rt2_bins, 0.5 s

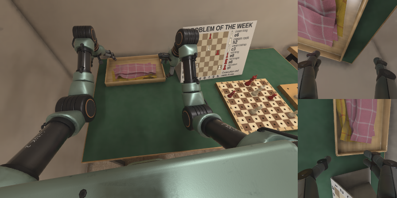R 625 -185 89, 29 18 -94, 95 0 30, 80, tips 0 -49 146, 12 48 147, -12 48 146. L 748 181 89, 41 1 -91, -24 97 -10, 126, tips 0 75 146, 12 -74 147, -12 -74 146. Base. Head -9 57. Camera 124 -11 579, 53 -8 -84, -15 -99 0

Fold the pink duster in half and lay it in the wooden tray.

0 128 128 128 128 128 128 93 128 128 128 128 128 128 128 128 128 150 128 120 154 122 79 0 128 128 128 128 128 128 128 128 128 128 128 128 128 128
